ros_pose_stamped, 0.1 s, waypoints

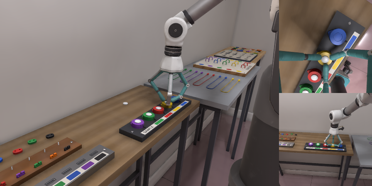R 381 -411 10, 0 0 -100, -100 2 0, 23, tips 0 -18 168, 16 9 167, -15 9 167. Base. Camera 21 338 374, 51 -78 -35, -82 -56 6
pose: {position: {x: 0.3809, y: -0.4114, z: 0.0104}, orientation: {x: 0.699, y: -0.716, z: 0.001, w: 0.000}}
gripper: {position: 0.0228}
thumb: {thumb_x: 0.0000, thumb_y: -0.0177, thumb_z: 0.1678}
index: {index_x: 0.0156, index_y: 0.0094, index_z: 0.1672}
middle: {middle_x: -0.0147, middle_y: 0.0095, middle_z: 0.1672}
base: {forward: 0.0000, left: 0.0000, turn_left: 0.000}

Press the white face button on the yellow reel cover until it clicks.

pose: {position: {x: 0.3808, y: -0.4116, z: 0.0170}, orientation: {x: 0.699, y: -0.716, z: 0.001, w: 0.000}}
gripper: {position: 0.0229}
thumb: {thumb_x: 0.0000, thumb_y: -0.0178, thumb_z: 0.1677}
index: {index_x: 0.0158, index_y: 0.0094, index_z: 0.1671}
middle: {middle_x: -0.0144, middle_y: 0.0091, middle_z: 0.1671}
base: {forward: -0.0002, left: -0.0006, turn_left: 0.000}
